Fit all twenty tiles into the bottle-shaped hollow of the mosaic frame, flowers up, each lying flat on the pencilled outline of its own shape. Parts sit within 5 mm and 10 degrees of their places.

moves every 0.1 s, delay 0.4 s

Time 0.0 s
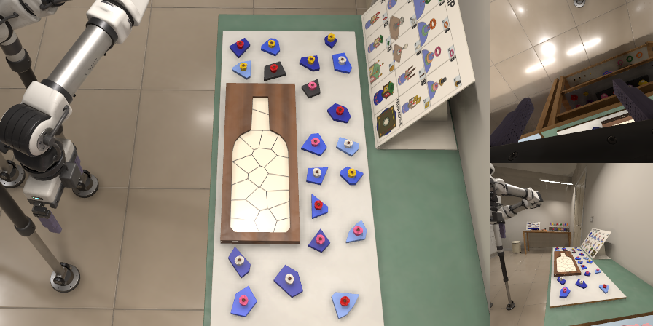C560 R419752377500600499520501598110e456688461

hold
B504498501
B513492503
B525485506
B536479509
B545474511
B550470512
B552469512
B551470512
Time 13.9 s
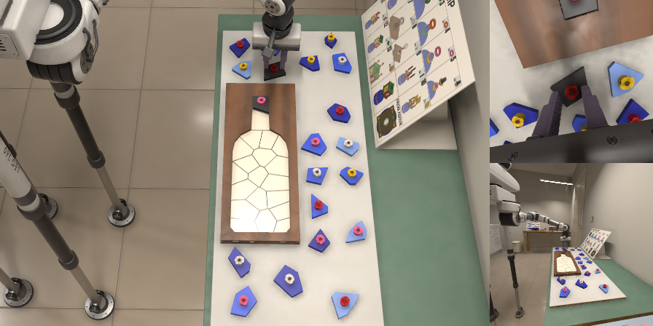C560 R522801494500600500400500505029e442717529

R500509500
R500510500
R500508500
R500505500
hold
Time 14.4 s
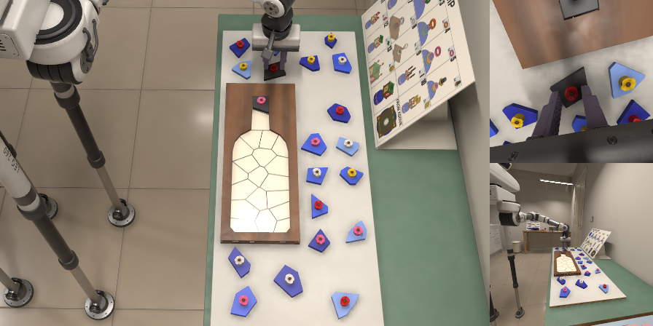C560 R522803494500600500400500505029e442717529

hold
R500500500500500500472
hold
hold
hold
hold
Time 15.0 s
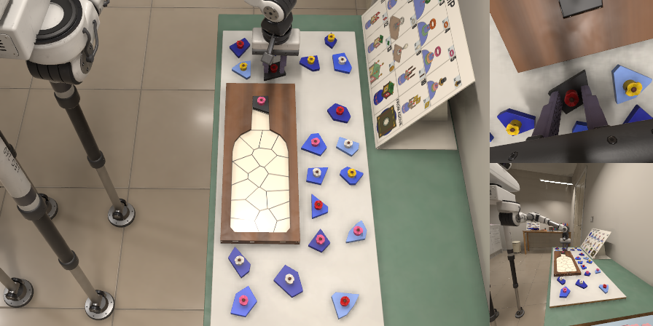C560 R522806494500600500400500505029e442719529

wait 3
R499494500
R499487500
R499477498500503500500
R499472494499507501500
R497478487499517501500
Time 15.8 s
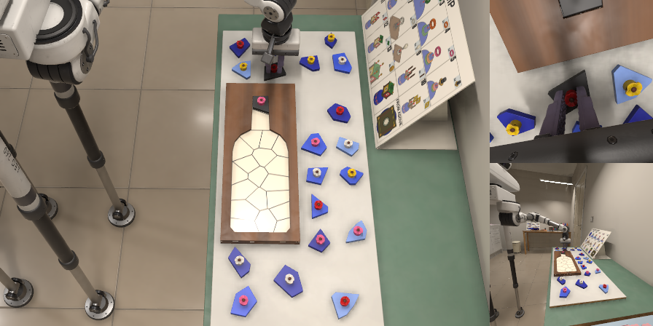C560 R522806494500600500400500505017e442719529

R496488479500528500500
R494496472500536500500
R493499469500541500500
R493500467500543500500
R493500467500543501500
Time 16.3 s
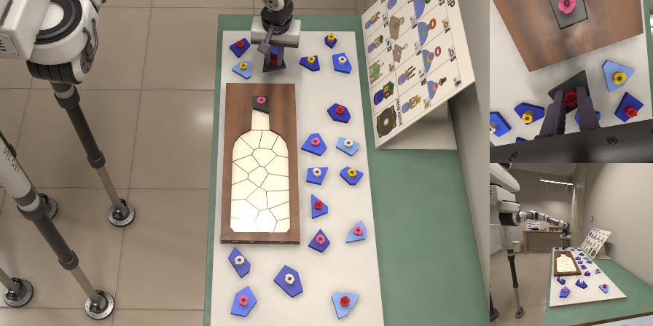C560 R521795492500600500402500518017e441714529

R492500467499543501500
R492500468499543501500
R492500467499544500500
R493501468500543500500
R494502470500539500500
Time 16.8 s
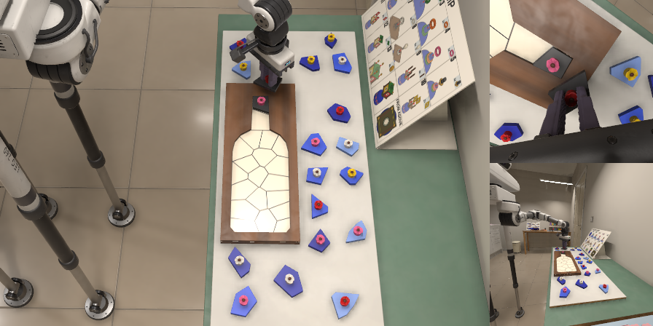C560 R517794475500600500441500580017e446713527

R494503474500534500500
R495506482499524500500
R497509490499514500500e506510498
R499509496500506500500
R500507499
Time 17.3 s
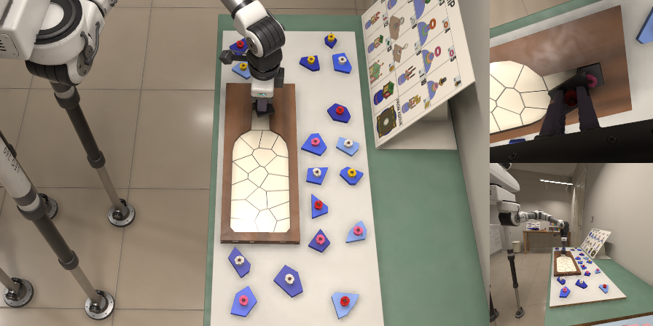C560 R512794458500600500516500599017e454714524

hold
hold
hold
hold
hold
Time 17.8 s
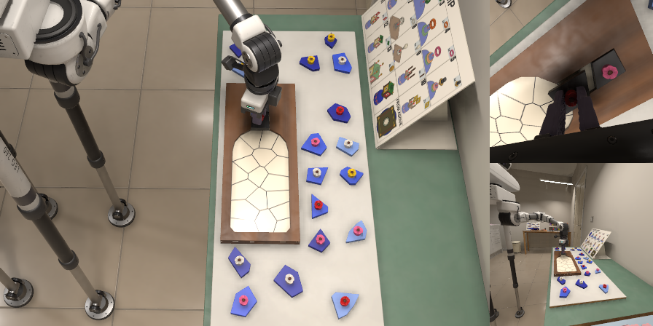C560 R511798452500600500540500592017e457717523

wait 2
R500501500
R501503501500501500500
R501505501
R500506500
R500506500
R500505501
R500503503
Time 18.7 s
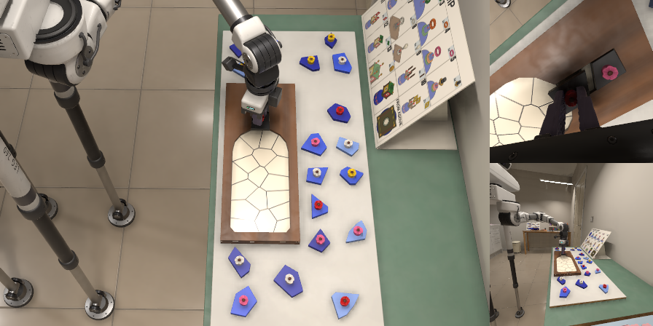C560 R511799453500600500540500591017e458717523

R500502505
R500501506
R500500506
R500501504
hold
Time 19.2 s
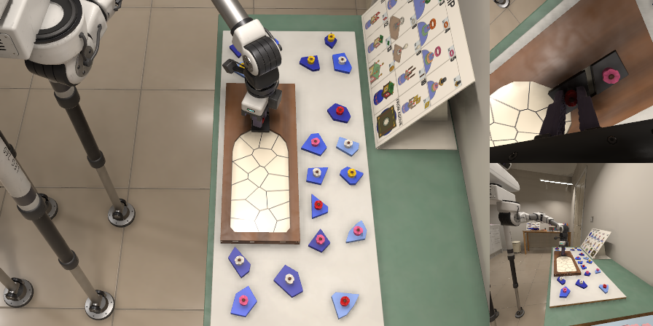C560 R511802454500600500540500591017e458718523

R500501500
hold
hold
R500501500500500500512
hold
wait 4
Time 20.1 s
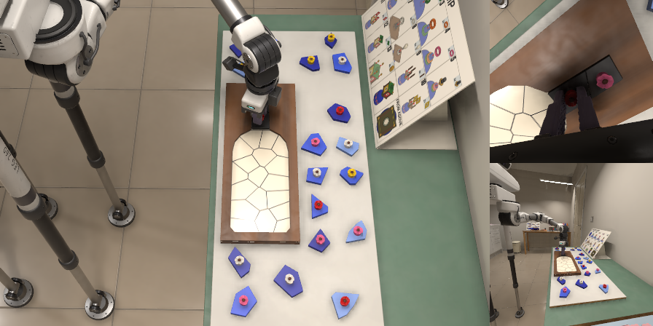C560 R511802455500600500540500591017e456719524

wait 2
R500494500
R500488500
R499484505500499500500
R497483511500496501500
R494489524500493501500
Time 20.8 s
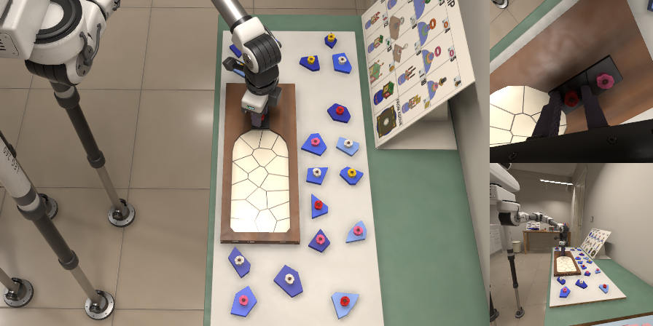C560 R511802455500600500540500591029e456719524

R491496537500490500500
R489500547500487500500
R487500551500485500500
R487502552500485500500
R488504550500486500500
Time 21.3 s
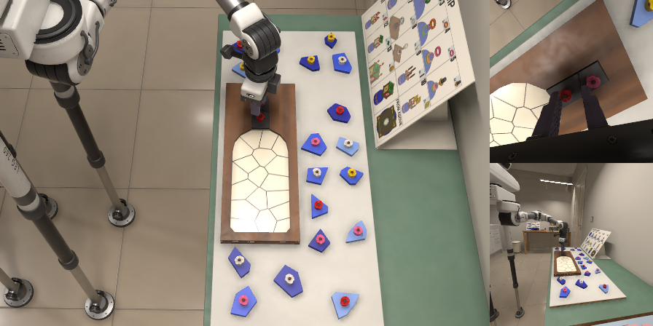C560 R510795461500600500535500594029e451714526

R490509541500488500500e471506505
R493514530501491500500e480509504
R496513517
R499509507500498500500
R499504502500499500500
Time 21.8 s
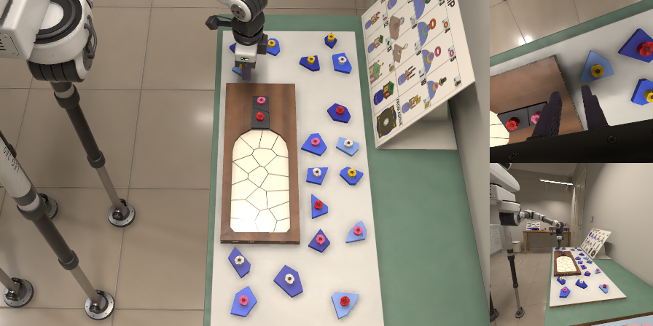C560 R504796488500600499510501599029e429713532

hold
hold
hold
hold
R501505500
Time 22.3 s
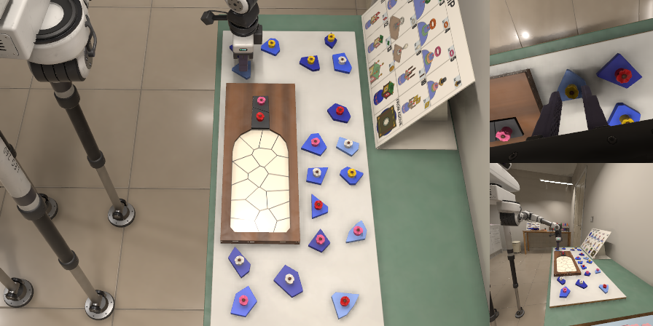C560 R502801496500600500501500600029e423716533

R501509500
R500510500
R500509500
hold
hold
hold
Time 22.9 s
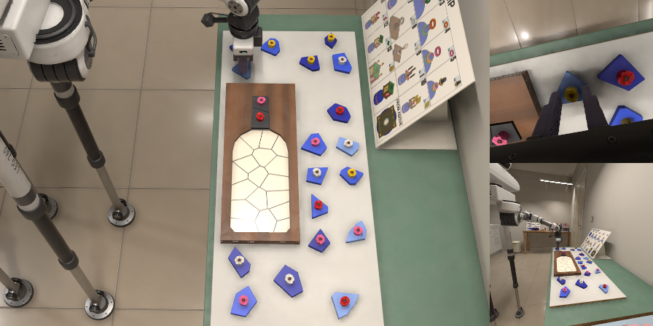C560 R502804496500600500501500600029e424717533

R500500500500500500472
hold
hold
hold
hold
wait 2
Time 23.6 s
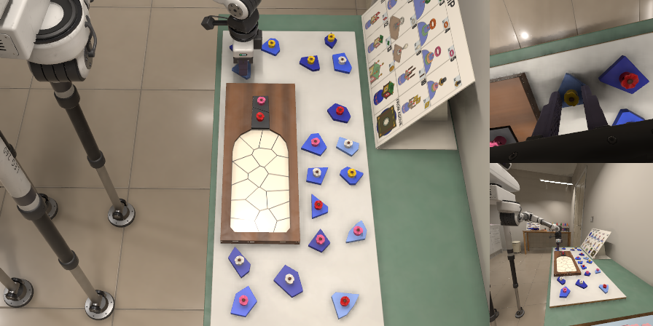C560 R502806496500600500501500600029e424718533

hold
R500494500
R500487499
R501478495500501500500
R501472489
R502478475500502500500
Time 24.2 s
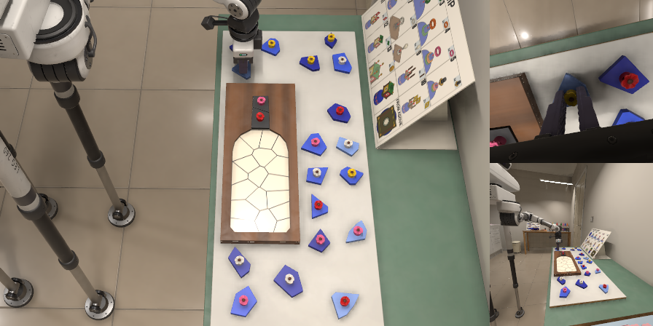C560 R502805496500600500501500600016e424718533

R504488460500504500500
R506496447500506501500
R507499440500506501500
R507500437500506500500
R506500438500506499500e548507485
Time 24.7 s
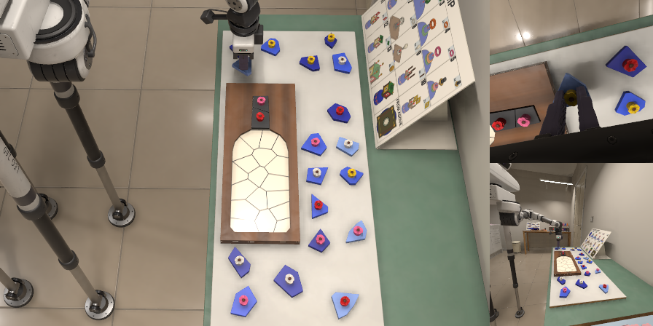C560 R503794488500600500504500600016e425712532

R505501442499506500500e546509483
R505503450499505500500
R504507465
R502510480500502500500
R501509492
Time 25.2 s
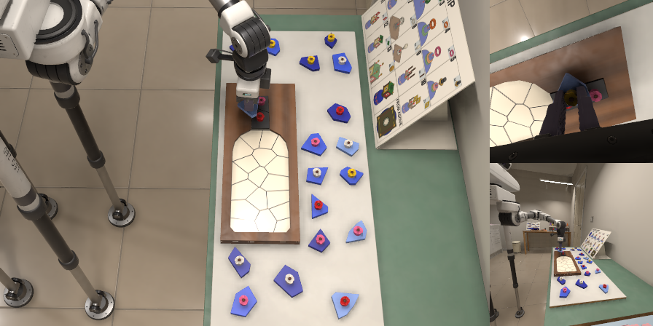C560 R506794456500600501515500599017e449713526

R501506498
hold
R500501500
hold
hold
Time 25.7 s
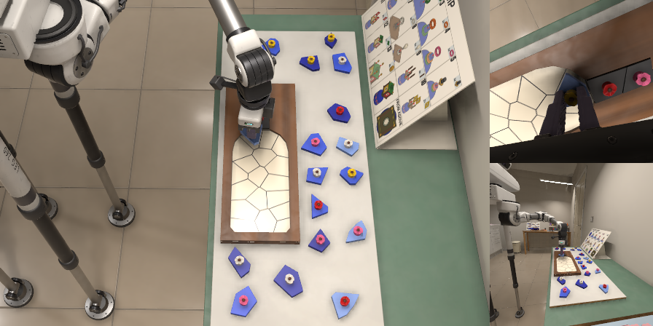C560 R507798443499600500519500598017e463716519

hold
R500501500
R500503501
R500505501
R500505500
R500505500
R499505500
R499504501
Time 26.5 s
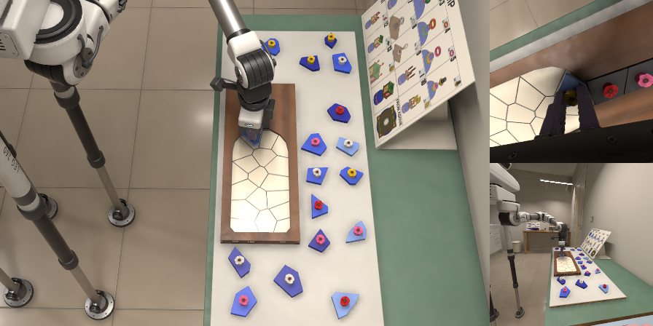C560 R507799443500600500520500598017e463717519

R500503501
R500502501
R500501500
hold
hold
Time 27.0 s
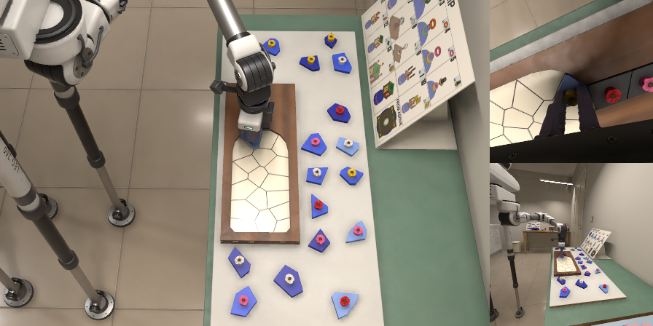C560 R507802443500600500520500598017e464718519

R500500500500500500512
hold
hold
hold
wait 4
R500495500
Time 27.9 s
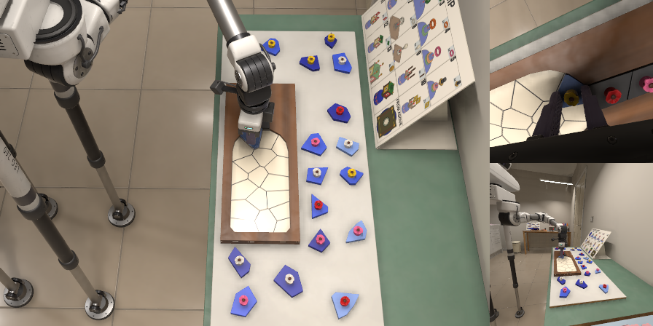C560 R507802443500600500520500598029e464718519

R501488500500499499500
R505483500500498499500
R512482499500495500500
R526489497500490500500
R539496496500485500500
R549499496500481500500
R555499496500479500500
